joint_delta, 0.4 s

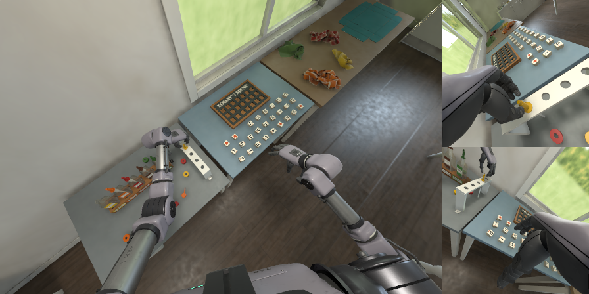R joints -27 42 131 35 -58 1, 350 -330 1092, 0 0 -100, 91 42 0, 96, tips 15 -12 123, 26 105 124, 5 106 125, -16 106 122, -40 102 103. L joints 30 -5 59 28 -71 -63, 586 135 979, -1 0 -100, -50 86 0, 23, tips 15 -27 124, 22 -65 126, 5 -65 125, -11 -41 66, -27 -38 60. Torso joints 702. Base. Camera 215 -11 1789, 35 -7 -93, -20 -98 0

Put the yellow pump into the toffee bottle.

Rt500500500i500500500r500500500 L516503422518557463485t500492501i499510500m500508500r500500500l500500500 B500500500
